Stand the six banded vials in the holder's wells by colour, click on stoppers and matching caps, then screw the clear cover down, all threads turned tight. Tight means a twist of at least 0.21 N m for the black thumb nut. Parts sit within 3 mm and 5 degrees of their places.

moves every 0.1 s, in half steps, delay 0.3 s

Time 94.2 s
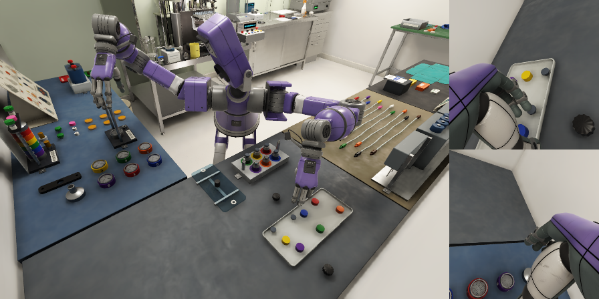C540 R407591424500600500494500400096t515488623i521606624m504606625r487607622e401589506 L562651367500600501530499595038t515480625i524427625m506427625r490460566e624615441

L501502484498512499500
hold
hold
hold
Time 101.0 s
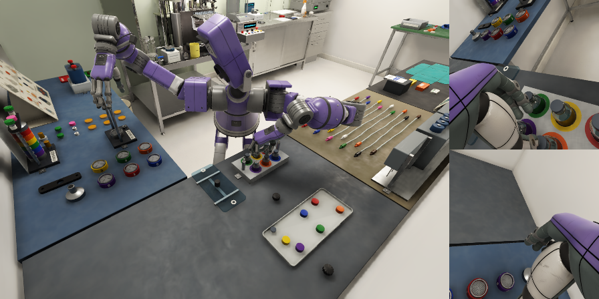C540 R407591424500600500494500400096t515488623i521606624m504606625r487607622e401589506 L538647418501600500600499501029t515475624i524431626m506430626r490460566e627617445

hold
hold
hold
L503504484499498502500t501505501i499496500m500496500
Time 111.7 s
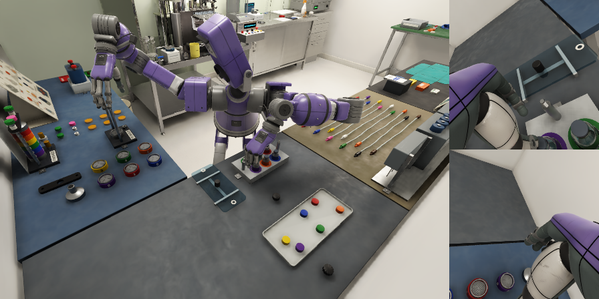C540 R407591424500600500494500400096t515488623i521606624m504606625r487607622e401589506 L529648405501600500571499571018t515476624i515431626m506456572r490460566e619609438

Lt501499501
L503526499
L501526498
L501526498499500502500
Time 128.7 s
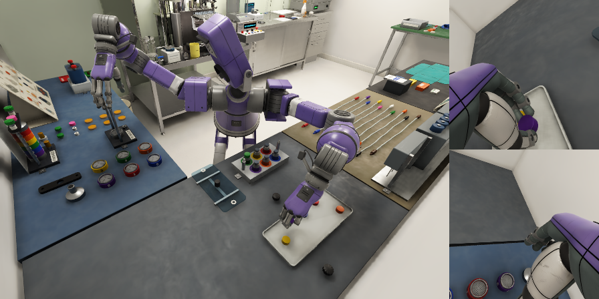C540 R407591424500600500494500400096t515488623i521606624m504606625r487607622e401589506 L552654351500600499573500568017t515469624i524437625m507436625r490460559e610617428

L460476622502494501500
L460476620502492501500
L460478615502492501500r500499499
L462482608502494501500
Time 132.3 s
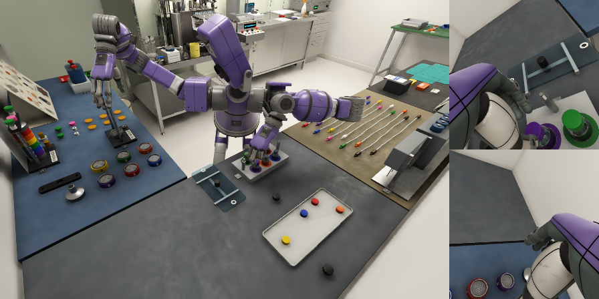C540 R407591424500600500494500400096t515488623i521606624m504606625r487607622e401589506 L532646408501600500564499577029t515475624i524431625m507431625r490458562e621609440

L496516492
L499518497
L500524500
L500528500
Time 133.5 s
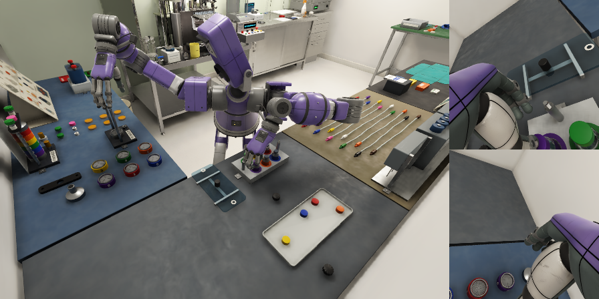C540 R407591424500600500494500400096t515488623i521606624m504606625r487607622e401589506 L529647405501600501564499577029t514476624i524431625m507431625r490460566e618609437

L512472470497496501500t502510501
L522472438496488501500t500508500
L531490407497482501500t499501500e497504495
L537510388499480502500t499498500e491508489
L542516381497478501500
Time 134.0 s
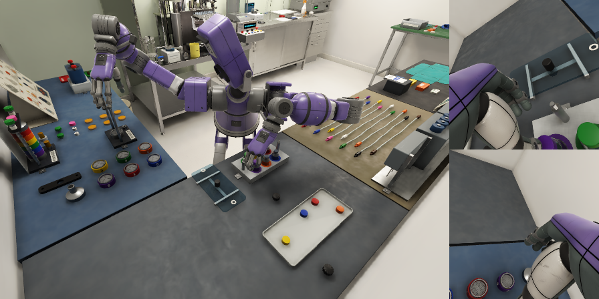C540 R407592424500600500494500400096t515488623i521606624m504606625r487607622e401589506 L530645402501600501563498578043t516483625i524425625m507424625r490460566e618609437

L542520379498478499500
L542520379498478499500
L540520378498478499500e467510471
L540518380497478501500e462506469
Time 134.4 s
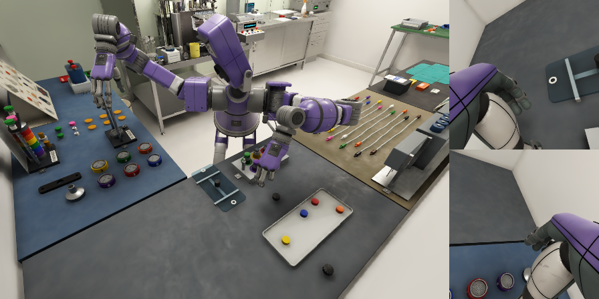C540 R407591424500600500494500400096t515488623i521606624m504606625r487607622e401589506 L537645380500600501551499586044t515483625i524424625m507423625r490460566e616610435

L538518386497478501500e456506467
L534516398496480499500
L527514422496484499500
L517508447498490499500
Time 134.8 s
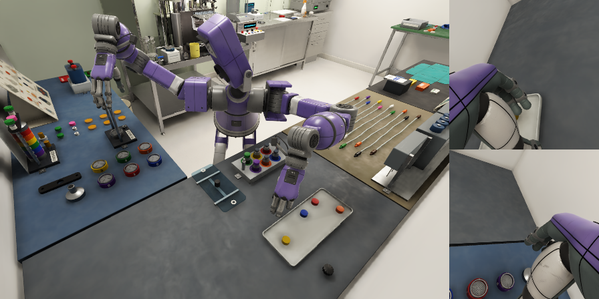C540 R407591424500600500494500400096t515488623i521606624m504606625r487607622e401589506 L546649355500600501537499593044t515483625i524424625m507423625r490460566e609613428

L509502471
L501500490498498499500
hold
L499500502
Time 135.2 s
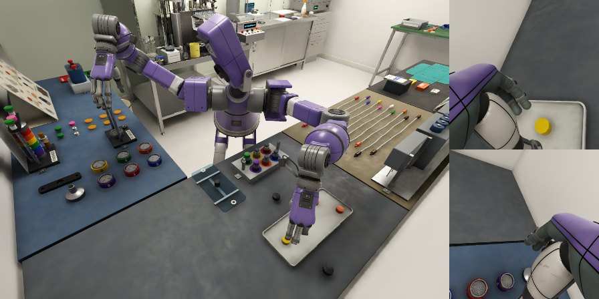C540 R407591424500600500494500400096t515488623i521606624m504606625r487607622e401589506 L552652338500600500526500596044t515483625i524424625m507423625r490460566e600615423

hold
hold
L494512500t500496500i500503500m500502500
L488526498t500494500i500505500m500505500
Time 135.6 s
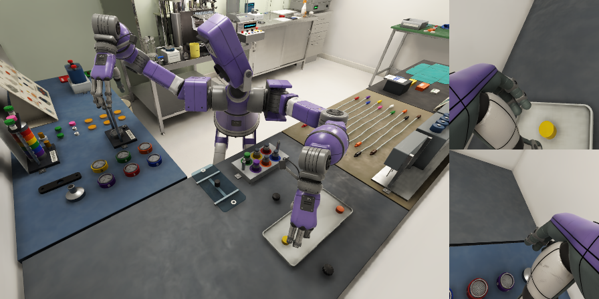C540 R407591424500600500494500400096t515488623i521606624m504606625r487607622e401589506 L552652337500600500526500597044t515483625i524424625m507423625r490460566e600615422

L485540500i500505500
L487544500501500503500t500499499i500501500m499500500
L494540500t500494499i500503500m500502500
L498528499500500500500t499499500i500501500
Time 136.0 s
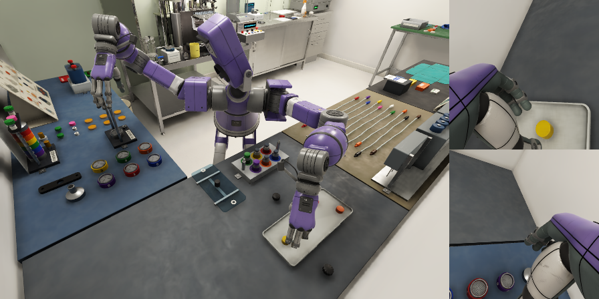C540 R407591424500600500494500400096t515488623i521606624m504606625r487607622e401589506 L551655337500600500526500597038t516480625i524427625m507425625r490460566e599616422

L500514500t500496499i500503499
Lt500502500i500499500
L500500500i500499500
hold
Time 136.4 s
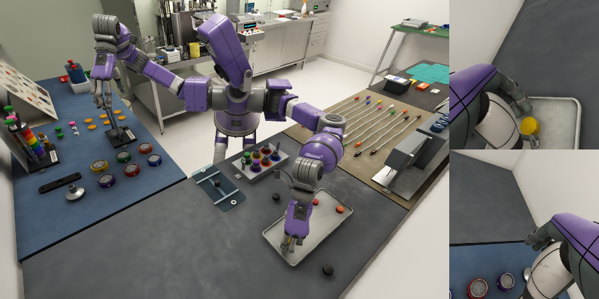C540 R407591424500600500494500400096t515488623i521606624m504606625r487607622e401589506 L549663336500600500526500597030t515475624i524430625m506429625r490460566e599620421

Lt500499500i500502500m500502500
Lt500496500i500504500m500505500
L499500502500498500500i500504500
Lt500497500i500504500m500505500
L500500500t500497500i500504500m500504500
Lt500497500
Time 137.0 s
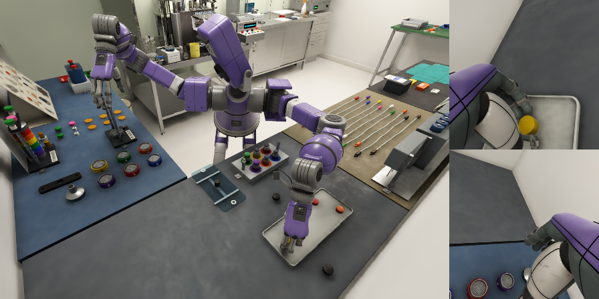C540 R407591424500600500494500400096t515488623i521606624m504606625r487607622e401589506 L549663337500600500526500597028t515475624i524432625m507431625r490460566e599620421

Li500501499m500501499
L497498501t500492498i499503499m500503498r500500498
L495480509t501487496i499505498m499506497r500500497e501480503
L490460524t501487496r500500497e510470509
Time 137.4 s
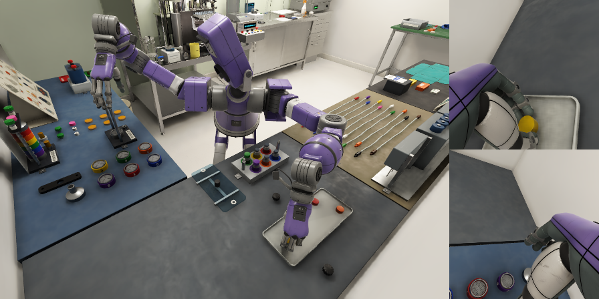C540 R407591424500600500494500400096t515488623i521606624m504606625r487607622e401589506 L549663337500600500525500597021t516472624i524436625m507436625r490460566e599620421

L478448556t501487496i499507498m500508498r500500497
L466452588r500500497
L460456607t500486496i499508498r500500497
L456460614r500499497
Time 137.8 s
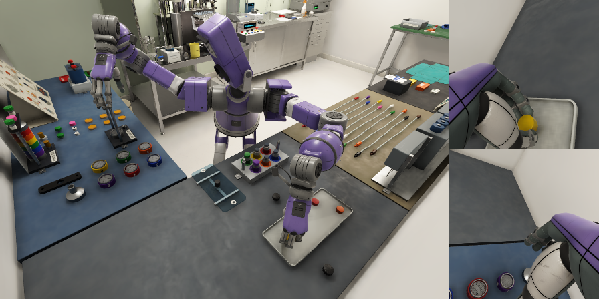C540 R407591424500600500494500400096t515488623i521606624m504606625r487607622e401589506 L548658340500600500525500597018t516469624i524437625m506436624r490460562e602615423

L454464613502502501500i499507498m499508497r500499497e520468523
L453462615
L455462618
L455462618r500499499
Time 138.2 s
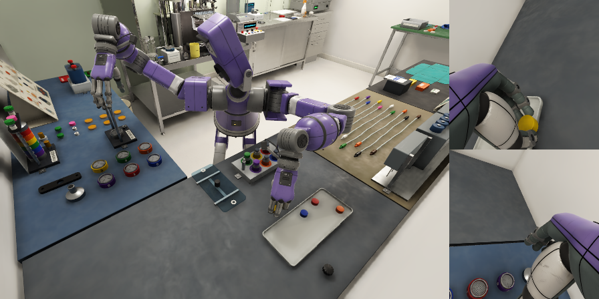C540 R407591424500600500494500400096t515488623i521606624m504606625r487607622e401589506 L540650360500600499525501597017t515470624i524437625m507437625r490459559e608612428

L456466612
L461468599
L468474576e481482494
L477482554
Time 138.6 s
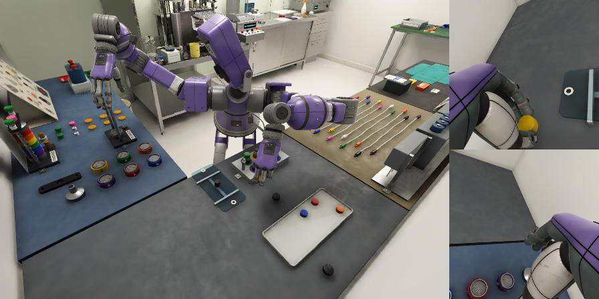C540 R407591424500600500494500400096t515488623i521606624m504606625r487607622e401589506 L531642384499600499525501597017t515470624i524437625m506437625r490458557e609605431

L490492526
hold
hold
hold
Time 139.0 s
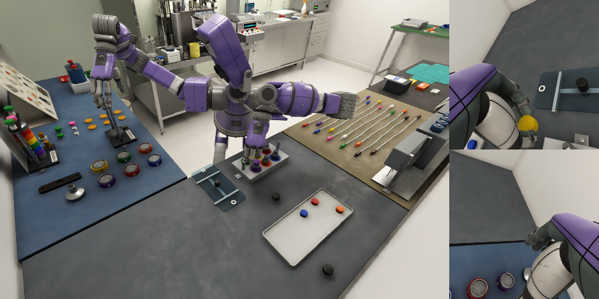C540 R407591424500600500494500400096t515488623i521606624m504606625r487607622e401589506 L524637400500600499525501597017t515470624i524437625m506437625r490458556e606600431

B496502500
B485505500
B469510500
B456515501
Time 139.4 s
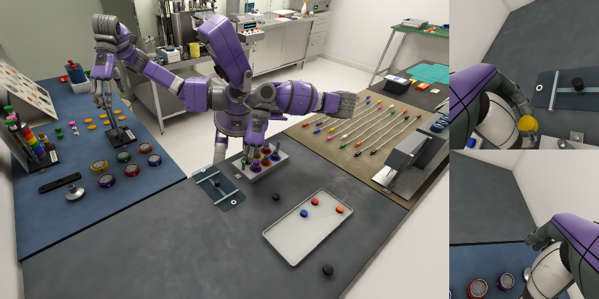C540 R407591424500600500494500400096t515488623i521606624m504606625r487607622e401589506 L524636402500600500525500597017t515470624i524437625m506437625r490458556e606600431

B450518501
B452517500
B459514500
B473509500
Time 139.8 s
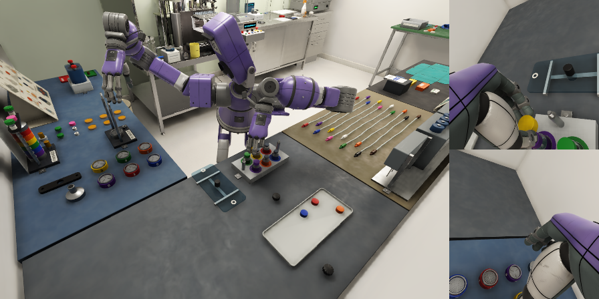C540 R413591437500600500494500400096t515488623i521606624m504606625r487607622e406589517 L530636415500600500525500597017t515470624i524437625m506437625r490458556e610600441

hold
hold
hold
hold
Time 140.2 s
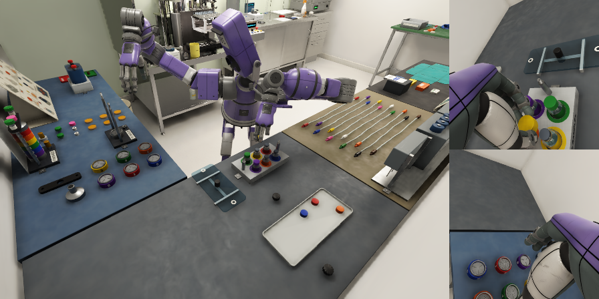C540 R420591453500600499494499400096t515488623i521606624m504606625r487607622e413589533 L536636431499600500525500597017t515470624i524437625m506437625r490458556e617600458

hold
hold
hold
hold
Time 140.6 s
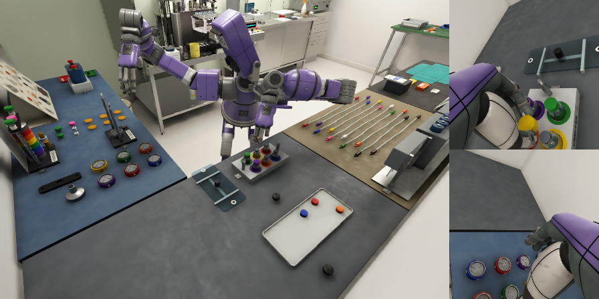C540 R419591451500600500494500400096t515488623i521606624m504606625r487607622e413589533 L536636429500600500525500597017t515470624i524437625m506437625r490458556e617600458

hold
L500520500
L500542500
L500550500
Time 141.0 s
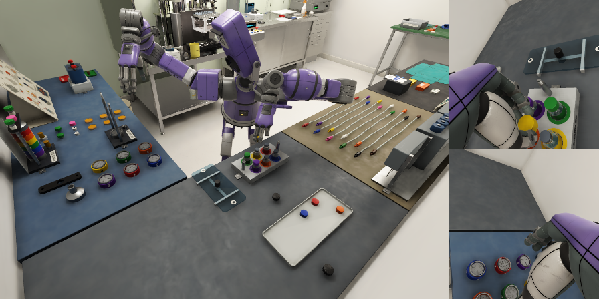C540 R419591451500600500494500400096t515488623i521606624m504606625r487607622e413589533 L536636429500600500525500597017t515470624i524437625m506437625r490458556e617600458

L499540502
L499522502
L500508500
hold
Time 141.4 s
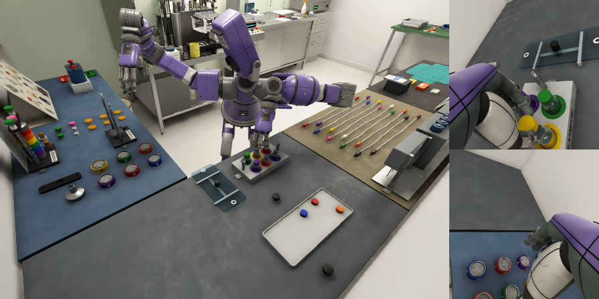C540 R419591451500600500494500400096t515488623i521606624m504606625r487607622e413589533 L536644429500600500525500597017t515470624i524437625m506437625r490458556e618603457

hold
L500508500501500498500
L500518500
L500520500
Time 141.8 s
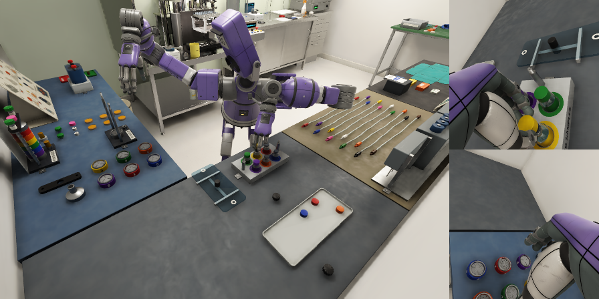C540 R419591452500600500494500400096t515488623i521606624m504606625r487607622e413589533 L536646429500600500525500597017t515470624i524437625m506437625r490458556e618605457

L500516500498500499500
L500508500
hold
hold
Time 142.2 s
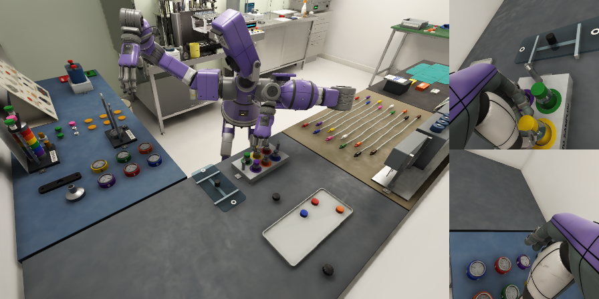C540 R419591451500600500494500400096t515488623i521606624m504606625r487607622e413589533 L536649429500600500525500597017t515470624i524437625m506437625r490458556e618606456

Lt500493498i499503499m500504498
L500500500500498500500t500499500i500501500m500501500
Lt500501500i500499500m500499500
Lt500501500i500498500m500498500
L500500500500502500500t500502500i500497500m500498500
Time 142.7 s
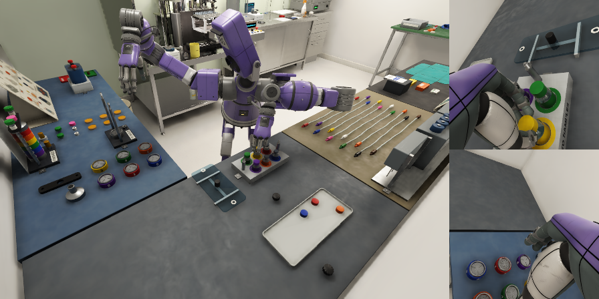C540 R419591451500600500494500400096t515488623i521606624m504606625r487607622e413589533 L536650429501600500525500597018t515470624i524437625m506437625r490458556e618607456

L500498500t500502500i500497500m500497500
L500488500t500502500
L501478498t500502500i500498500m500497500r500501504
L500478494t500502500i500498500r500501505e500482506
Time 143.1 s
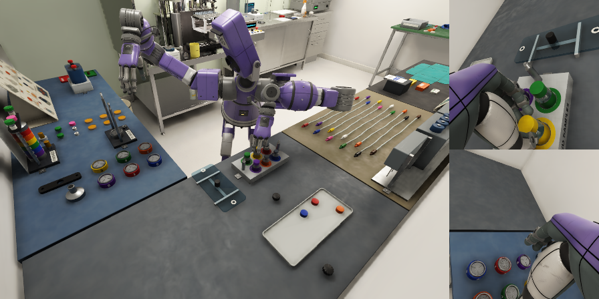C540 R419591451500600500494500400096t515488623i521606624m504606625r487607622e413589533 L536650429501600500525500597023t515472624i524434625m506434625r490458556e618607456

L498484487r500501505e497486503
L495492477r500501505
L494498473r500501504
L495506475r500501503
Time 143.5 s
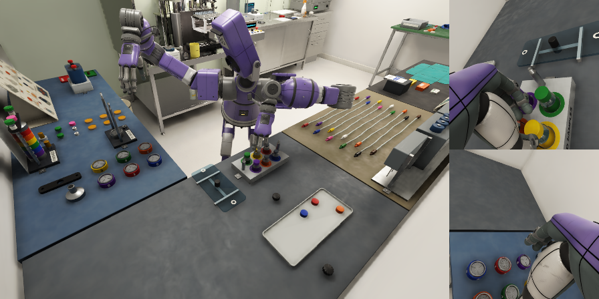C540 R419591452500600500494500400096t515488623i521606624m504606625r487607622e413589533 L536646428501600499525500597028t515475624i524432625m506431625r490459560e618605457

L497512482r500500502
L498516493
L499518497
L500522500
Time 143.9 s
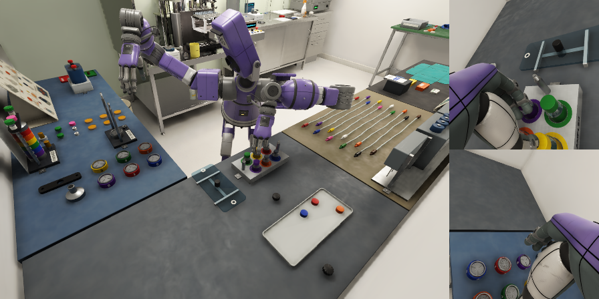C540 R419591451500600500494500400096t515488623i521606624m504606625r487607622e413589533 L535646423501600500525500597029t515475624i524431625m506431625r490460565e616605456

L500528500
Lt501501501
L503526499
Lt501502502
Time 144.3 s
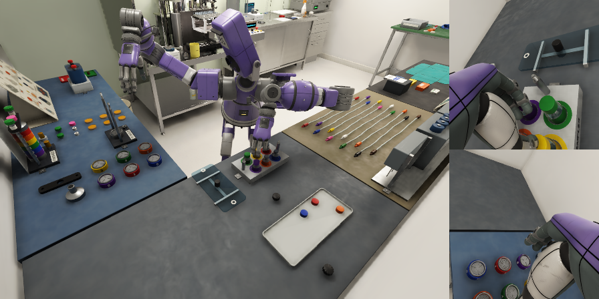C540 R419591452500600500494500400096t515488623i521606624m504606625r487607622e413589533 L534647423500600499526500597029t514475623i524431625m506431625r490460566e616606455

hold
Lt501502502
hold
L503522499t502506502i500496501m500496500
L511498491t502511501i500492501m500493500
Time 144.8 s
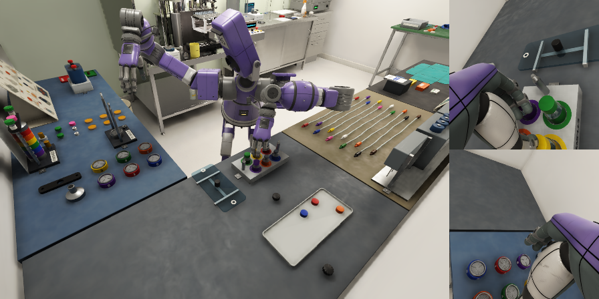C540 R419591452500600500494500400096t515488623i521606624m504606625r487607622e413589533 L534647423500600500526500597028t514475624i524431625m506431625r490460566e616606455

L524474478500502500500t502513501
L549472452497506501500t500512500
L572488430497510501500t499501499e553520531
L585510416497514501500t499497499e551530531
L591518411500514500500e542532526
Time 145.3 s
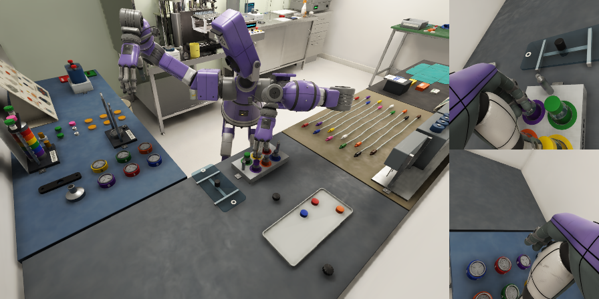C540 R419592451500600500494500400096t515488623i521606624m504606625r487607622e413589533 L536645421501600501526499597043t516483625i524425626m506425625r490460566e617606456

L591522411500514500500t499498500
L591520411498514499500
L590520413498514499500
L593520412498512499500
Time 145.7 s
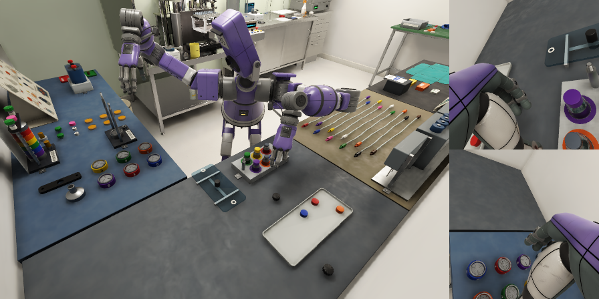C540 R419591451500600500494500400096t515488623i521606624m504606625r487607622e413589533 L553645404500600501534499594045t516484625i524424626m506424625r490460566e627611462

L584520419498512499500
L576518425498512499500e485510483
L558514441498510499500
L540508460498506499500
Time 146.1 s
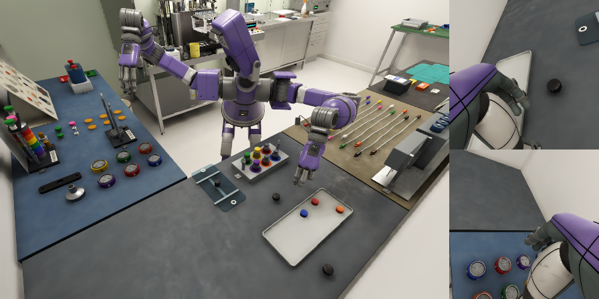C540 R419591452500600500494500400096t515488623i521606624m504606625r487607622e413589533 L572650386500600501543499590044t515483625i524424626m506424625r490460566e630618463

L521506481
hold
hold
hold
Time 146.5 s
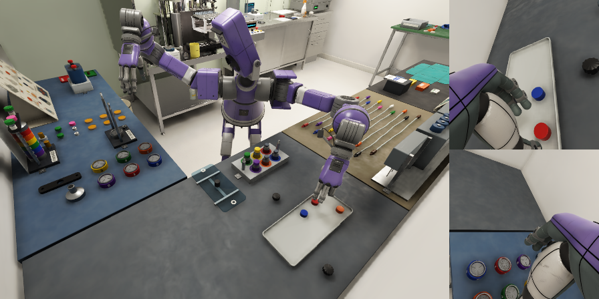C540 R419591451500600500494500400096t515488623i521606624m504606625r487607622e412589534 L584653373500600500550500587044t515483625i524424626m506424625r490460566e627620460

L493512502t500497500i500504500m500503500
L486526504t500495500i500506500m500505500
L486538504t500495500
L488542505t500497499i500503499m500502499
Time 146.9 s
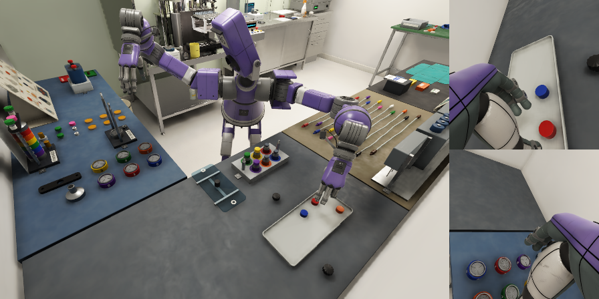C540 R419591452500600500494500400096t515488623i521606624m504606625r487607622e413589534 L585653372500600500550500587044t515483625i524424626m506424625r490460566e627620459

L492538504t500491498i499505499m500504499r500500498
L497528501t500499500i500500499m500501500r500501500
L500514500i500499500r500500501
L500506500t500503501r500500501
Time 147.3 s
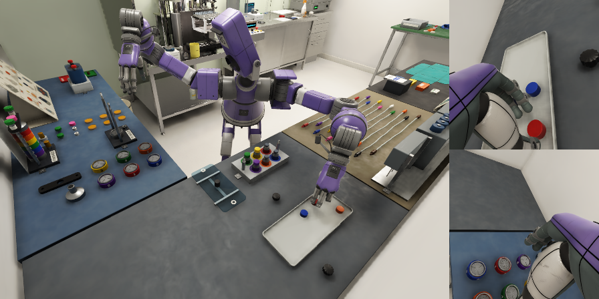C540 R419591451500600500494500400096t515488623i521606624m504606625r487607622e413589534 L583660373500600500550500587034t515478624i524430626m506429625r490460566e627623460

hold
hold
Lt500497500i500502500m500502500
L500500500500498500500t500494500i500504500m500505500
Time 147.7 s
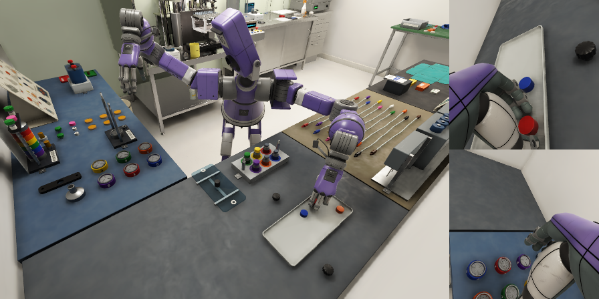C540 R419591452500600500494500400096t515488623i521606624m504606625r487607622e413589534 L583663373500600500550500587031t515477624i524430625m506430625r490460566e628624460

hold
Lt500495500i500504500m500505500
Li500504500
Lt500495498i500501499m500502499r500500499
L499496502t501490497i499503499m500504498r500500497
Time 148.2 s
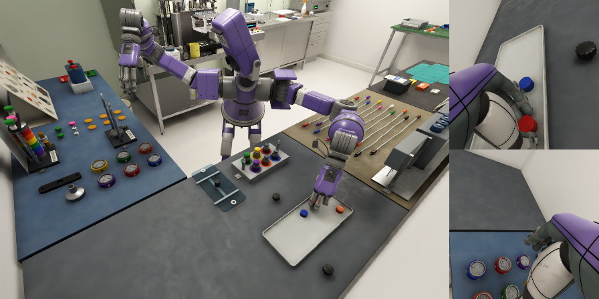C540 R419591452500600500494500400096t515488623i521606624m504606625r487607622e413589534 L582663373500600500549500587022t515472625i524434625m506434625r490460566e628625460

L498480508t501489497m500505498
L490464520500498500500i499504499m500506498r500500497e506478506
L473458546500492500500i500505499r500500497e521474521
L458458573500488500500r500500497e530474532
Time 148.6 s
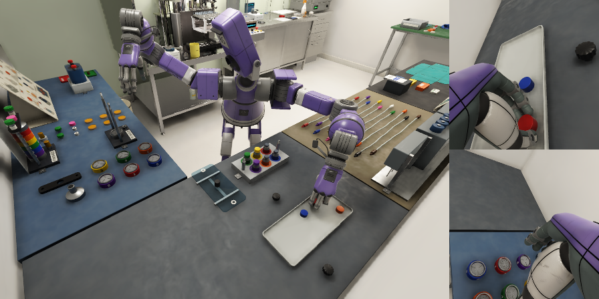C540 R419591451500600500494500400096t515488623i521606624m504606625r487607622e413589534 L582663374500600500549500587018t516469624i523435625m506435625r490460564e628624460

L450466591500486500500t500490497m500507498r500500497
L444466598500484500500t500488496i499506498r500499497
L442472603502484501500t500486496m500507497r500499497
L444472600502484501500t501485496i498507498m500508497
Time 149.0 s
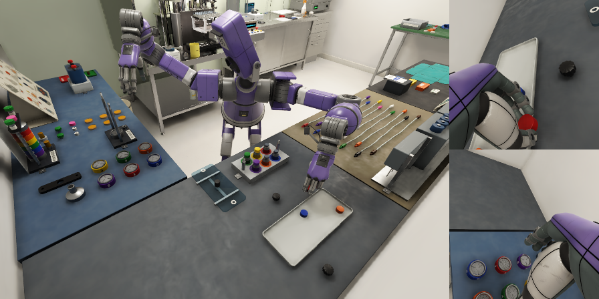C540 R419591451500600500494500400096t515488623i521606624m504606625r487607622e413589533 L576654385500600499543501590018t516469624i524436625m506436625r490460561e632620464

L444472600502484501500r500499498
L440470603502484501500e490464499
L440472603503486499500
L444474600503486499500t501486495i499507498m500507497r500499499
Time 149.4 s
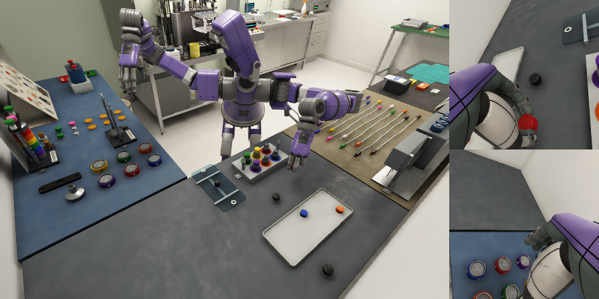C540 R419591451500600500494500400096t515488623i521606624m504606625r487607622e413589533 L564648406500600499532501595017t515468624i524436625m506436625r490459557e635616469

L445484594502486501500
L454494580502488501500
L468512555502492501500e476478484
L483522528
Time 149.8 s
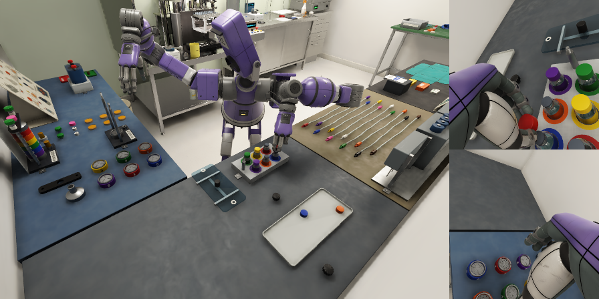C540 R419591452500600500494500400096t515488623i521606624m504606625r487607622e413589533 L553643427500600499522501598017t515468624i523436625m506436625r490457556e632609468

L493518510
Lt500491498i499505499m500505498
L500502500
hold
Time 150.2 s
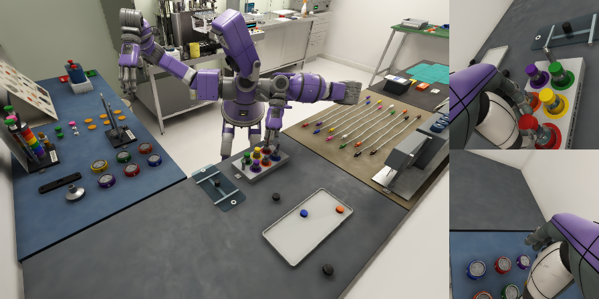C540 R419591452500600500494500400096t515488623i521606624m504606625r487607622e413589533 L547645437500600499517501599017t515468624i523436625m506436625r490457555e627604464

L500502500t500490497i500504499
L502510501
L501518503
L501520503
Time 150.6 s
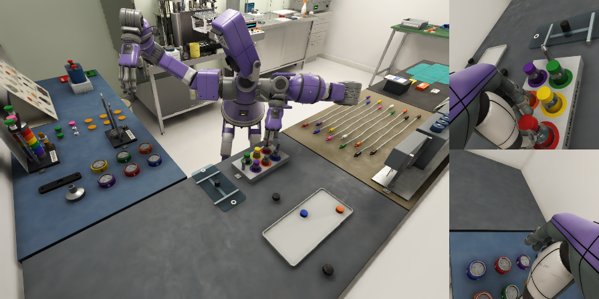C540 R419591452500600500494500400096t515488623i521606624m504606625r487607622e413589533 L547646438500600500517500599018t515469624i523436625m506437625r490457555e627605464

L500516500502500501500
L500510500
hold
hold
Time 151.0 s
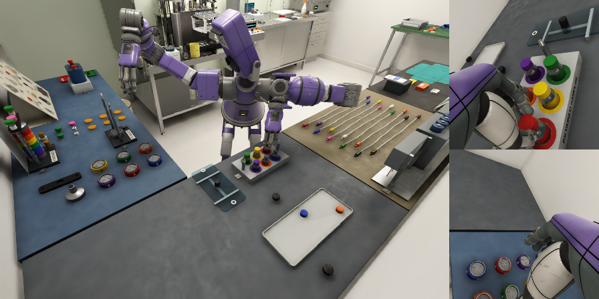C540 R419591452500600500494500400096t515488623i521606624m504606625r487607622e413589533 L547649438500600500517500599018t515469624i524436625m506436625r490457555e627606463

Lt500493498m500504499
L500500500500498500500t500498500i500501500m500501500
Lt500501500i500499500m500499500
Lt500501500i500498500m500499500
